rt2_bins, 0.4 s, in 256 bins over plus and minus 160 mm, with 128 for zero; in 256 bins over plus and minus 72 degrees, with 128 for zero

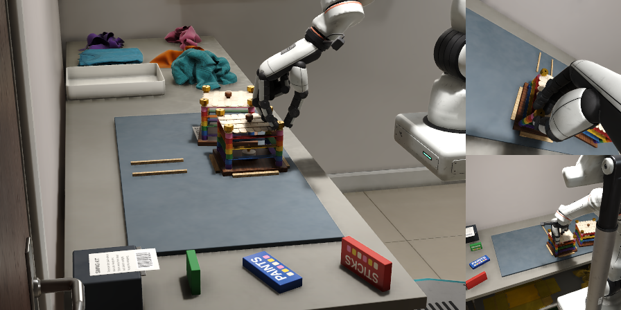R 529 32 139, 0 0 -100, 97 -26 0, 11, tips 21 50 176, 34 82 178, 9 83 178, -15 61 79, -31 60 72. Base. Camera 981 1706 711, -18 -92 -36, -98 20 0

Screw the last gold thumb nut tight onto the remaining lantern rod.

0 129 128 128 128 128 70 255 128 128 128 128 128 128 128 128 128 128 128 128 128 128 128 128 128 128
